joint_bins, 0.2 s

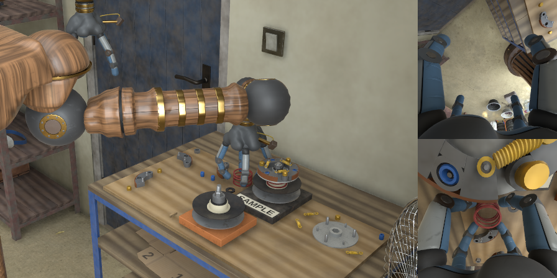R joints 55 93 -107 93 92 -72 -83, 716 -378 40, 0 0 -100, -50 87 0, 73, tips 0 -46 179, 46 0 178, 0 47 179, -46 0 179. L joints 45 101 -79 103 -77 98 -30, 665 187 312, 0 0 -100, 0 -100 0, 195, tips 0 110 179, 110 0 179, 0 -110 179, -110 0 179. Torso joints 299. Camera -689 -1043 900, 79 44 -43, 50 -87 2

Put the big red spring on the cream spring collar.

127 127 126 127 128 130 128 95 128 128 128 128 128 128 128 128 128 128 128 128 128 127 127 129 127 127 128 255 128 128 128 128 128 128 128 128 128 128 128 128 132
